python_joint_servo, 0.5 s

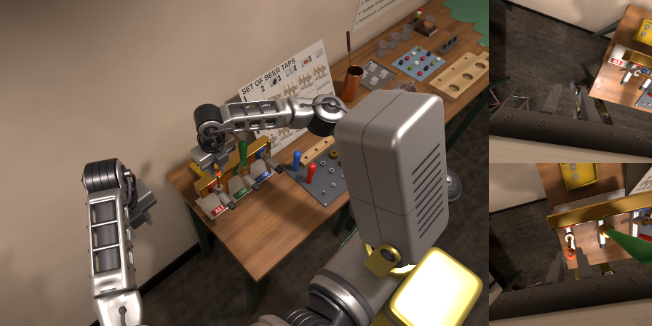R joints 101 -5 -88 54 -81 98 -117, 500 57 264, 0 0 -100, -7 -100 0, 22. L joints 128 51 -109 84 -68 103 -149, 460 315 353, 0 0 -100, 0 -100 0, 34. Torso joints 476. Base. Camera 60 348 1052, 42 -38 -82, -70 -72 -3
right.servo_j([1.770, -0.080, -1.531, 0.943, -1.419, 1.708, -2.038])
right.gripper.move(0.022)
left.servo_j([2.229, 0.897, -1.909, 1.468, -1.192, 1.802, -2.593])
left.gripper.move(0.034)
torso.move(0.476)
base.move(0.000, 0.000, 0.000)

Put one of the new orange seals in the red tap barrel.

right.servo_j([1.741, -0.081, -1.547, 0.947, -1.439, 1.675, -2.039])
right.gripper.move(0.000)
